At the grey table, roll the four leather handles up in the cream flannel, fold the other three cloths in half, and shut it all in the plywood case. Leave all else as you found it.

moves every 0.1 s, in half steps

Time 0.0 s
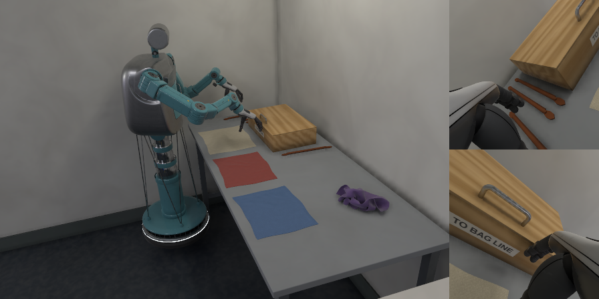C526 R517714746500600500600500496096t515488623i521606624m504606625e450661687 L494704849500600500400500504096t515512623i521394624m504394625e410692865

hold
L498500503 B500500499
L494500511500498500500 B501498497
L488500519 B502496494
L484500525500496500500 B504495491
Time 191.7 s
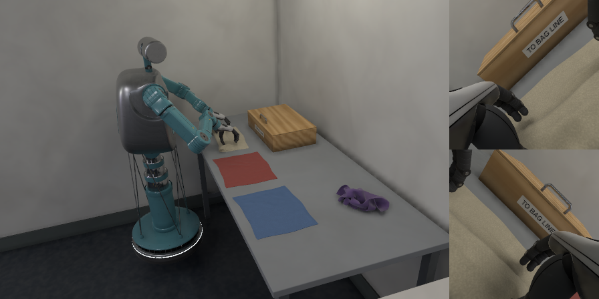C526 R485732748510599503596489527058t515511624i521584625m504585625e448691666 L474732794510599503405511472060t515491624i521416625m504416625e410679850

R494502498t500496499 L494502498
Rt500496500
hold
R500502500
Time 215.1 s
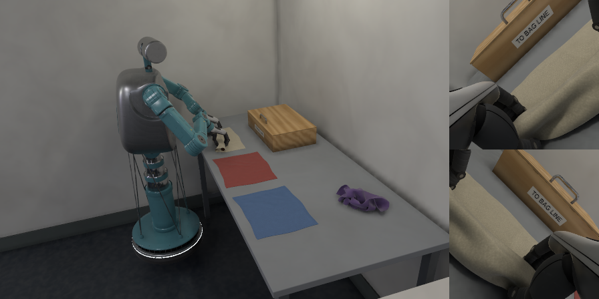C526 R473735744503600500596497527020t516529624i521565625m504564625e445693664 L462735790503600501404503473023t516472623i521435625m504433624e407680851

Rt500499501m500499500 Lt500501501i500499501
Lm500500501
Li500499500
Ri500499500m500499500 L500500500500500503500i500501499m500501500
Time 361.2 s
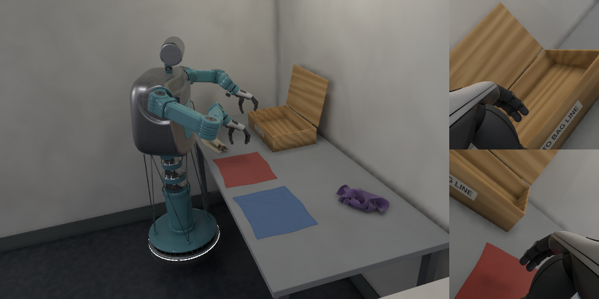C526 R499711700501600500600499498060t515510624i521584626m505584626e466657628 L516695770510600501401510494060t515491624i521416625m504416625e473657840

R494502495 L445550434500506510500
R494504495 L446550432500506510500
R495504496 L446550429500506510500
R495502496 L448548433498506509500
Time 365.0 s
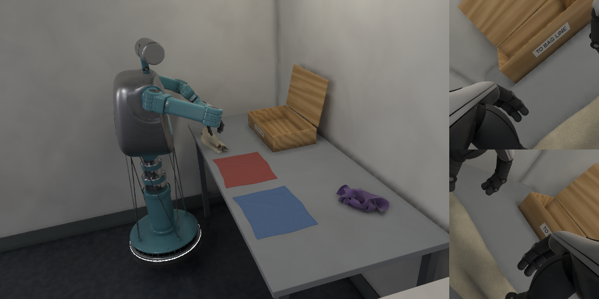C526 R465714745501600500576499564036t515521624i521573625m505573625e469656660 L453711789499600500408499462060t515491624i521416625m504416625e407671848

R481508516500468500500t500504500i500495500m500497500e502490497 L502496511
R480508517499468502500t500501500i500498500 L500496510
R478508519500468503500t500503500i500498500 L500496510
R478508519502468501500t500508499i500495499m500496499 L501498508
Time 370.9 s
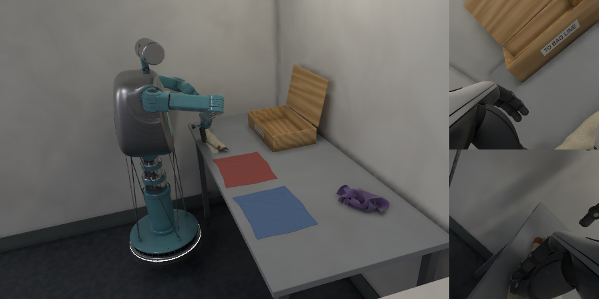C526 R446735766501600499476502597000t515538625i521552626m504550626e472651685 L454708795500600500408500461060t515491624i521416625m504416625e404668853

Rt501511496i499494497m500496498
R501506498t502521493i498488495m500492497
Rt503528488i498483492m500490495
R501506498
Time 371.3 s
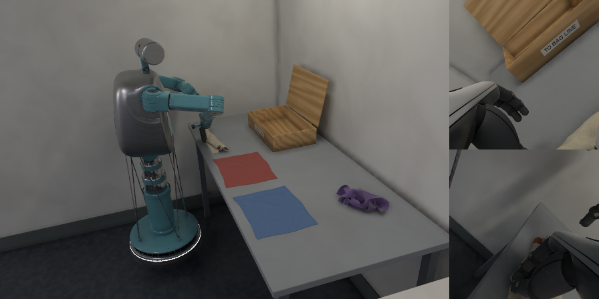C526 R446735766501600498476502597000t515540625i520551626m503549625e472651685 L454708795500600500408500461060t515491624i521416625m504416625e404668853

R501508498t504527488
Ri499482492
R502506497
Rm503491496
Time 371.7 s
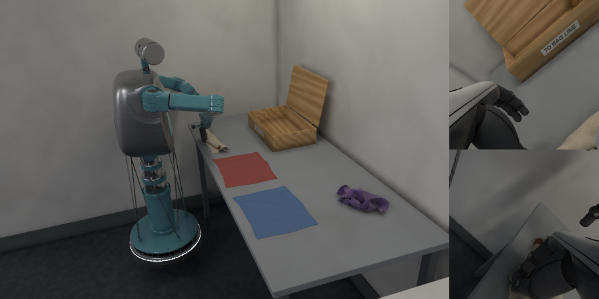C526 R446735766501600499476502597000t515541624i522550625m502548625e472651684 L454708795500600500408500461060t515491624i521416625m504416625e404668853

hold
hold
Rt503527488m501491495
hold
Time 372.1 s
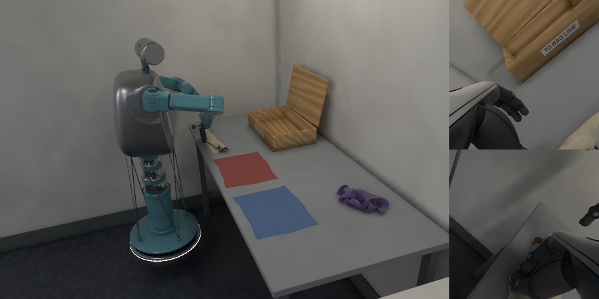C526 R446735766501600499476502597000t515540625i522550625m505548626e472651684 L454708795500600500408500461060t515491624i521416625m504416625e404668853

R500508497
hold
R498506499
hold
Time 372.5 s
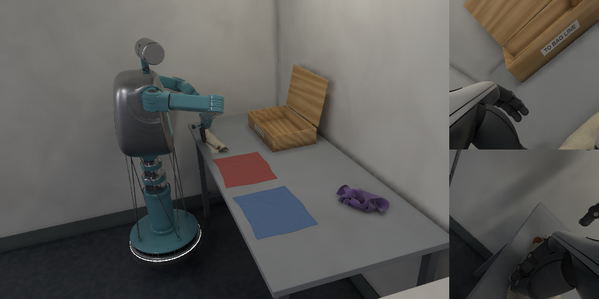C526 R446735766501600499476502597000t516540625i522550625m507549626e472651684 L454708795500600500408500461060t515491624i521416625m504416625e404668853

hold
R498500499
R500492497
R501484498
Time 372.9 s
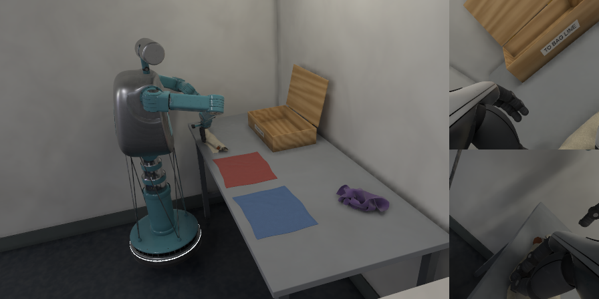C526 R446735766501600498476502597000t516540625i522550625m507549626e473650684 L454709795500600500408500461060t515491624i521416625m504416625e404668853

R500476500
R502474501
R503472502
R506474502
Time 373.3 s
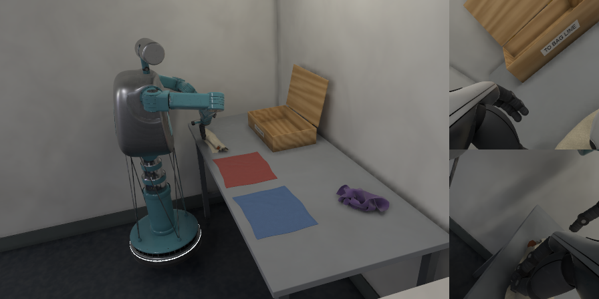C526 R446729766501600498476502597000t516540625i522550625m507549626e473646684 L454708795500600500408500461060t515491624i521416625m504416625e404668853

R506476502
R506480502
R504486501
hold
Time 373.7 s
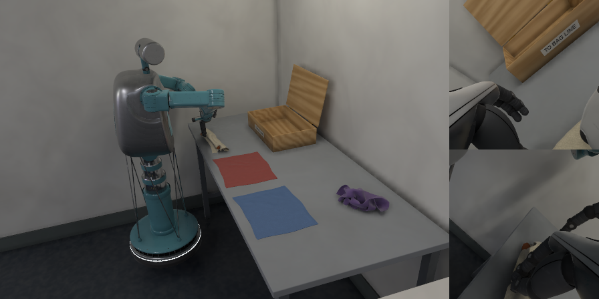C526 R448725766501600498476502597000t516540625i522550625m507549626e474643683 L454708795500600500408500461060t515491624i521416625m504416625e404668853

hold
hold
hold
hold
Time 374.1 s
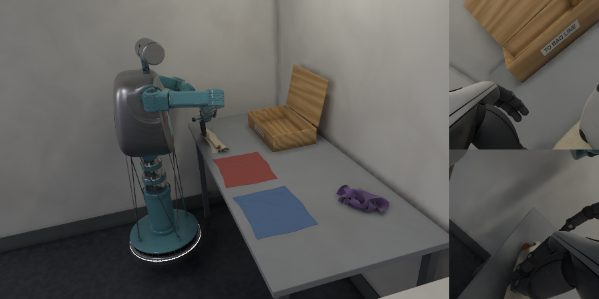C526 R448725766501600498476502597000t516540625i522550625m507549626e474642683 L454708795500600500408500461060t515491624i521416625m504416625e404668853

Rm498489494
hold
hold
hold
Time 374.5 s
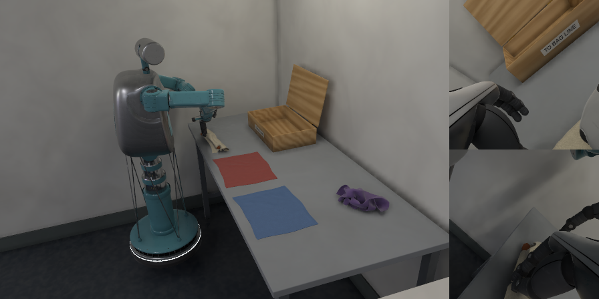C526 R448725766501600498476502597000t515541625i522550626m503548626e474642683 L454708795500600500408500461060t515491624i521416625m504416625e404668853

Rt503527488
hold
R496502499i497482492
R490508497
R485514494
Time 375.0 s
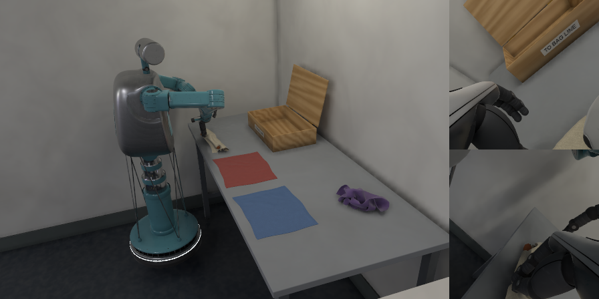C526 R446726766501600498476502597000t514541625i521549625m503548626e473643683 L454708795500600500408500461060t515491624i521416625m504416625e404668853

R483518492t504528487m502489494
R485520494
R484522495
R486524495i498483492
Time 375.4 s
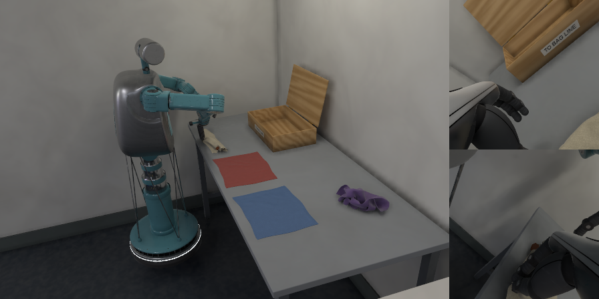C526 R443731764501600498476502597000t514541625i521549625m503549626e473649682 L454708795500600500408500461060t515491624i521416625m504416625e404668853

R491526496
R495522496
R498516499
R500510500
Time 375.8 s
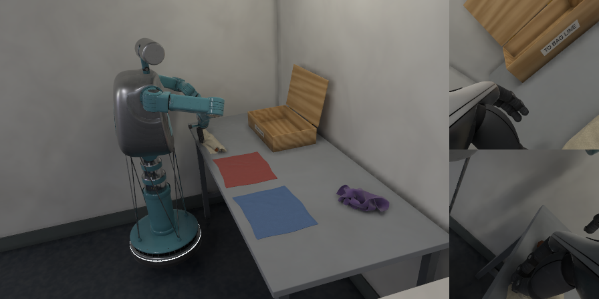C526 R442735764501600498476502597000t514541625i522549625m503549626e472653682 L454708795500600500408500461060t515491624i521416625m504416625e404668853

hold
R500502500
hold
hold
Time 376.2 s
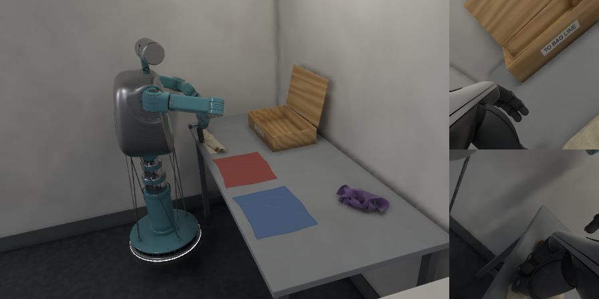C526 R442735764501600498476502597000t514541625i522549625m503549626e472653682 L454708795500600500408500461060t515491624i521416625m504416625e404668853

Rt504526489i498485493m502491495
Rt503513494i499496497m501500497
Rt502493499i500512501m500513499
Rt502484500i501519501m499516500
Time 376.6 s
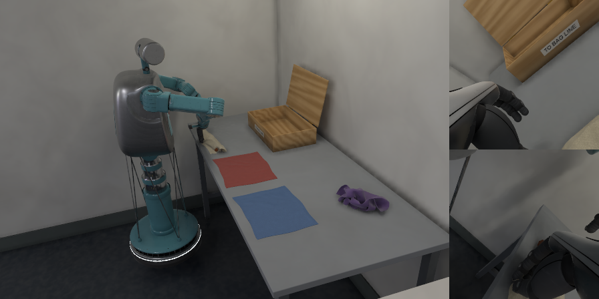C526 R442735764501600498476502597001t514540623i521555626m504556625e472653682 L454709795500600500408500461060t515491624i521416625m504416625e404668853

Rt502481501i500520500m500517500
Rt500487501i500512500
Rt500495500i500504499m500505499
Rm500501500
Ri500499500
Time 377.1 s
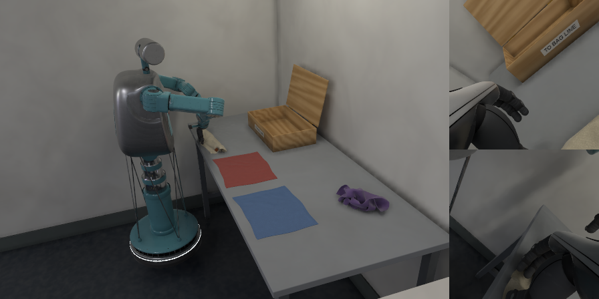C526 R442735764501600498476502597031t515524624i521570625m504570625e472653682 L454708795500600500408500461060t515491624i521416625m504416625e404668853

hold
hold
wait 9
R501478498t500498500i500502500m500502500e504476501
R504454495500502500500t500497500i500503500m500503500
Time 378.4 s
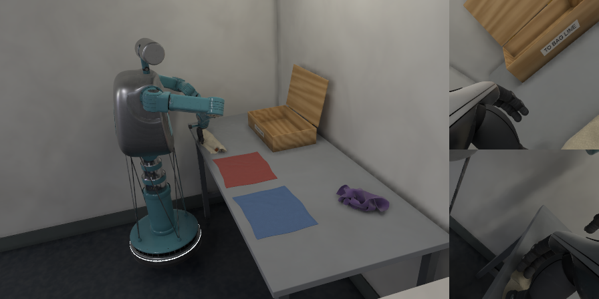C526 R442733764501600498476502597031t515524624i521570626m504570626e472651682 L454708795500600500408500461060t515491624i521416625m504416625e404668853

R512446484500512500500
R516450472500524503500
R521460466502532501500
R523472462500534500500
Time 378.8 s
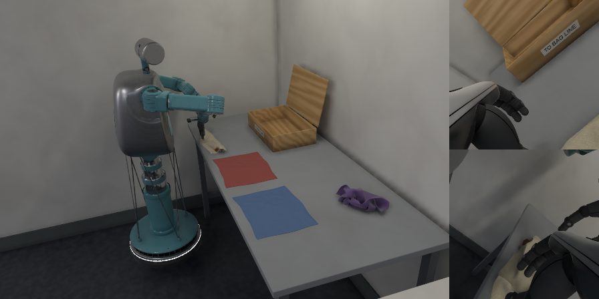C526 R445723759500600499491501600036t515521624i521572626m504572626e473648673 L454708795500600500408500461060t515491624i521416625m504416625e403668853

R523480462500534500500
R520482463500534500500
R520482463500536500500
R520482463500536500500
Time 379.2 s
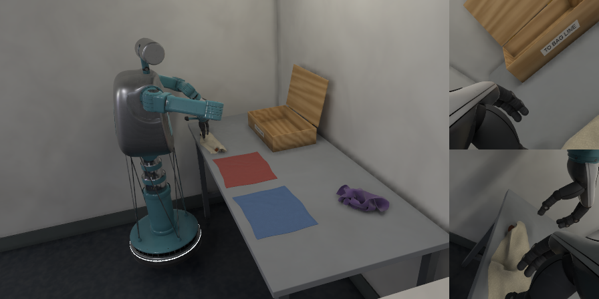C526 R450718751499600499516501599036t515521624i521572626m504572626e471650661 L454708795500600500408500461060t515491624i521416625m504416625e403668853

R520484463501534498500
R523484462501534498500e487498460
R523484462500534500500
R524486461500534500500
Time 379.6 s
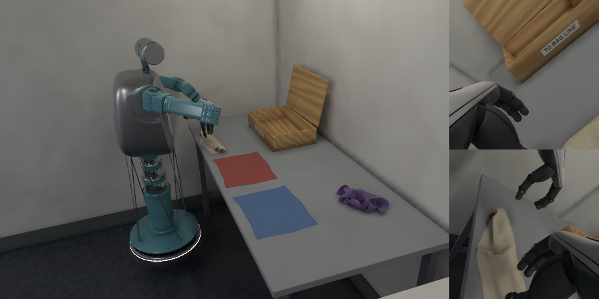C526 R455715743500600500541500591036t515521624i521572626m504572626e468650652 L454708795500600500408500461060t515491624i521416625m504416625e403668853

R526488462500534500500
R527488460500534500500
R529488462500534500500
R530492460498534499500
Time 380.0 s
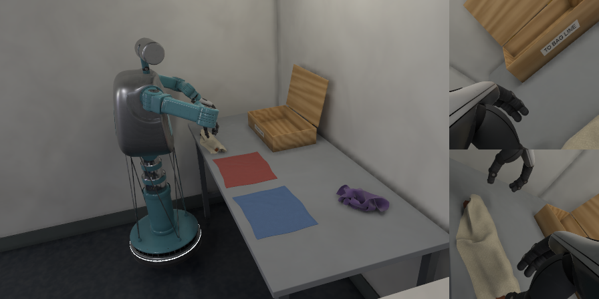C526 R460712734500600501563500578036t515521624i521572626m504572626e464651645 L454708795500600500408500461060t515491624i521416625m504416625e403668853

R530492460498534499500
R531492458500536500500
R533492460500536500500e488490479
R532492461499534502500
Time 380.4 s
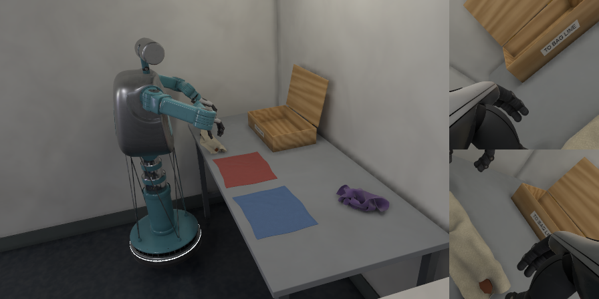C526 R467711726500600501581500559036t515521624i521572626m504572626e461650639 L454708795500600500408500461060t515491624i521416625m504416625e403668853

R532490461497534500500
R530492460498534499500
R523494470500526500500
R516496479500516500500
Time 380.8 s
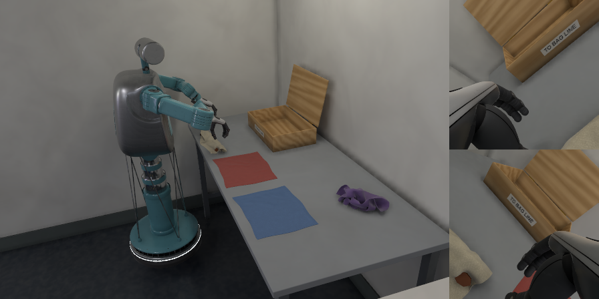C526 R473709718499600500592501539036t515521624i521572626m504572626e459649636 L454708795500600500408500461060t515491624i521416625m504416625e403668853

R509498492500508500500
R502500497
R500500500
R500500500498500499500
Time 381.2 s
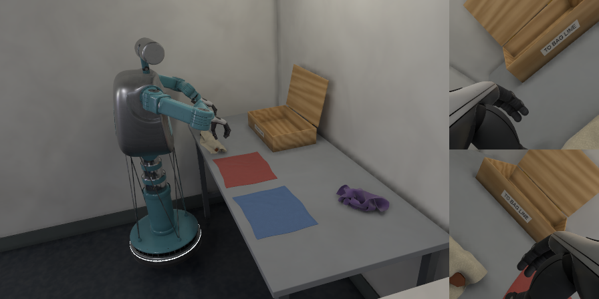C526 R474709717499600500593501536036t515521624i521572626m504572626e458649635 L454708795500600500408500461060t515491624i521416625m504416625e403668853

hold
hold
L502504487t500505500i500495500m500495500
L504508471t500507500i500493500m500493500
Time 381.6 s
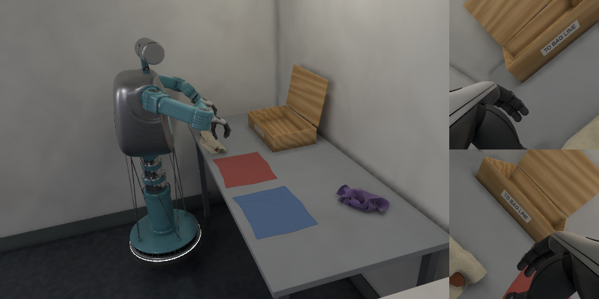C526 R474709717500600500593500536036t515521624i521572626m504572626e459649635 L454709794500600500408500461062t515492624i521415625m504415625e404668852

L507510458
L507512450
L507512448e541516456
L506512445499500502500
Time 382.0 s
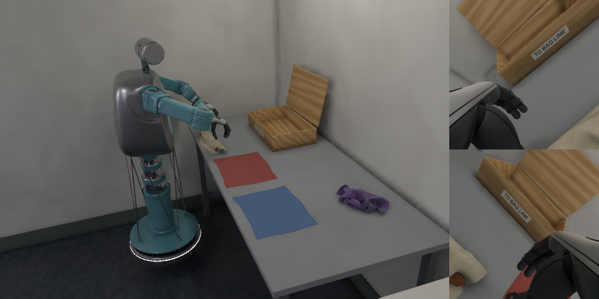C526 R474709717500600500593500536036t515521624i521572626m504572626e459649635 L456711784500600500408500461074t515498624i521409625m504409625e411672844

L508514446
L508516446
L507518448
L507522450
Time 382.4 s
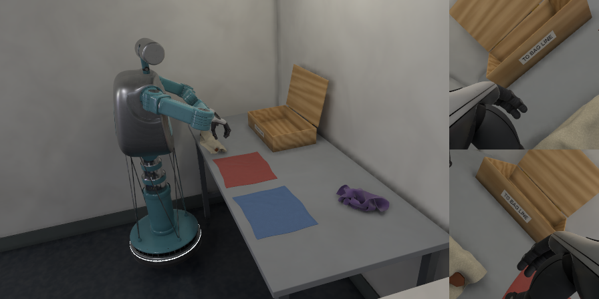C526 R474709717500600500593500536036t515521624i521572626m504572626e459649635 L458714772499600500408499461074t515498624i521409625m504409625e418676833

L508532456
L506540465e507514468
L504546475e500514480
L502552484e492518487
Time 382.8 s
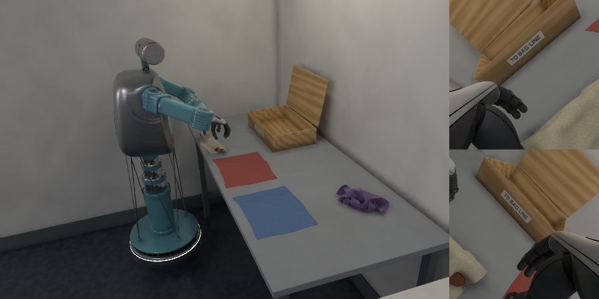C526 R474709717500600500593500536036t515521624i521572626m504572626e459649635 L459722765499600500408499461074t515498624i521409625m504409625e420680826

L500556493e488520493
L500552500
L499542502
L500528500
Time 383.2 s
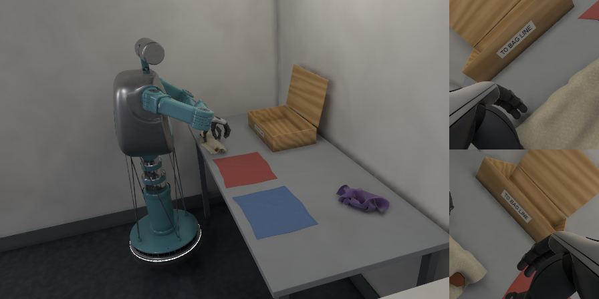C526 R474709717500600500593500536036t515521624i521572626m504572626e459649635 L459733764499600500408499461074t515498624i521409625m504409625e417684825

L500514500
hold
hold
hold
Lt500494500i500507500m500506500
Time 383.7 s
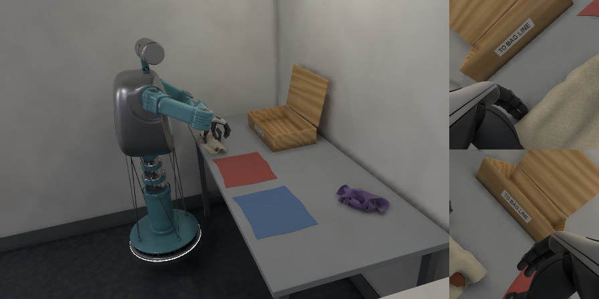C526 R474709717500600500593500536036t515521624i521572626m504572626e459649635 L459735764499600500408499461074t515498624i521409625m504409625e416684825

L498500499t500488500i500513500m500511500
L497500498t500488500i500513500m500512500
L497500498t500490500i500505500m500505500
L497500498t500497500i500503500m500505500
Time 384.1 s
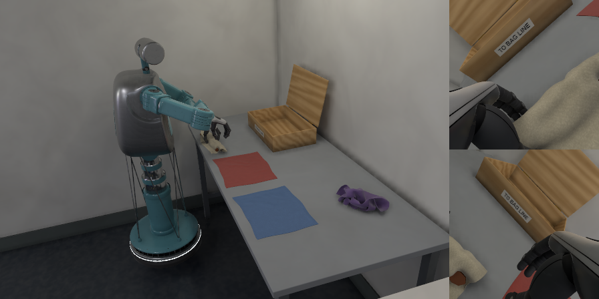C526 R474709717500600500593500536036t515521624i521572626m504572626e459649635 L458735764499600500408499461050t515486624i521422625m504420625e416685825

L496500499t500497500
Lt500500499m500501500
L497500500t500495500i500504500m500501500
L497500498i500504500m500501500
